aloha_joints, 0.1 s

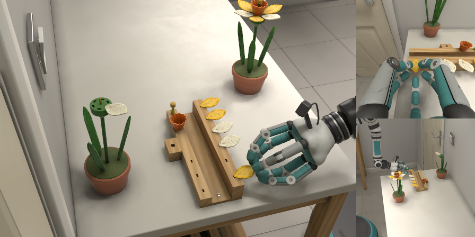R joints -8 68 116 8 -69 145, 638 48 60, 91 -1 -42, -34 -58 -74, 30, tips 0 -23 146, 22 -8 147, 13 19 147, -13 18 146, -22 -7 146. Torso joints 807. Base. Camera 945 543 704, -20 -71 -68, -96 27 0
[-0.138, 1.181, 2.030, 0.139, -1.212, 2.526, 0.19, 0.000, -0.023, 0.146, 0.022, -0.008, 0.147, 0.013, 0.019, 0.147, -0.013, 0.018, 0.146, -0.022, -0.007, 0.146, 0.807, 0.000, 0.000, 0.000]

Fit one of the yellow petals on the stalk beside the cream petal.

[-0.133, 1.192, 2.000, 0.137, -1.201, 2.521, 0.14, 0.000, -0.019, 0.146, 0.017, -0.006, 0.147, 0.010, 0.014, 0.147, -0.010, 0.015, 0.146, -0.018, -0.006, 0.146, 0.807, 0.000, 0.000, 0.000]
